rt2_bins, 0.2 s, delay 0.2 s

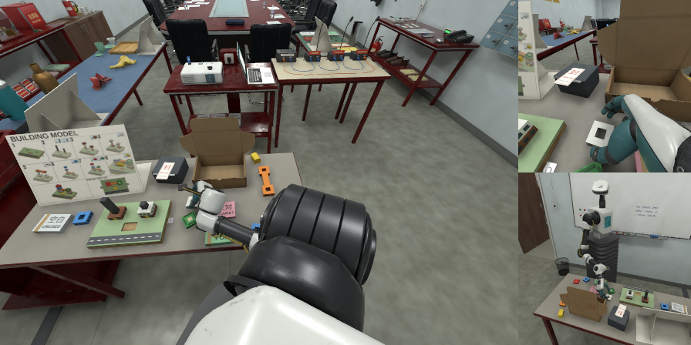R 474 -379 45, 56 24 -80, 40 -92 0, 63, tips 15 8 124, 24 86 125, 6 86 125, -10 40 66, -21 39 59. Base. Head -65 48. Camera 26 -73 729, 28 -60 -75, -90 -43 0

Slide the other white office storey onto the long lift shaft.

0 130 129 121 127 127 130 88 128 128 128 128 128 128 128 128 128 128 128 128 128 128 128 128 128 128 128 128
